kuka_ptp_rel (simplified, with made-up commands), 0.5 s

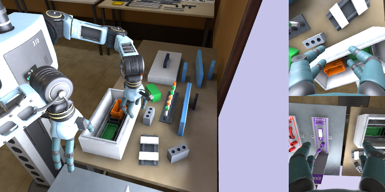R joints 90 67 -74 125 99 -103 -31, 381 -241 257, 0 0 -100, 0 100 0, 112, tips 19 -66 131, 19 66 131, -19 66 131, -19 -66 131. L joints 73 20 -74 88 -106 100 -54, 479 43 145, -1 1 -100, -49 -87 0, 52, tips 19 34 131, 19 -34 131, -19 -34 131, -19 33 131. Torso joints 711. Base. Camera 641 -516 735, -16 73 -66, 98 21 0

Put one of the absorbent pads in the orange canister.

R: PTP_REL {A1 0.01, A2 0.03, A3 0.01, A4 0.05, A5 0.02, A6 0.00, A7 0.03}
L: PTP_REL {A1 2.71, A2 -14.94, A3 0.55, A4 -26.79, A5 -2.95, A6 -3.53, A7 17.38}
L: GRIP(51.4)
